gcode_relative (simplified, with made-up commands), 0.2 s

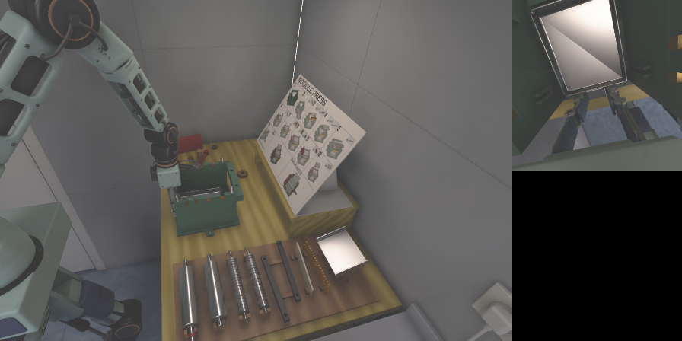R 350 268 38, 0 1 -100, 0 -100 -1, 39. Base. Camera 406 -412 700, 24 75 -62, 96 -27 4

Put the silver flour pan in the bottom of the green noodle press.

G91 G1 X5.9 Y0.4 Z-0.3 A0.0 B0.0 C0.0 S26.1
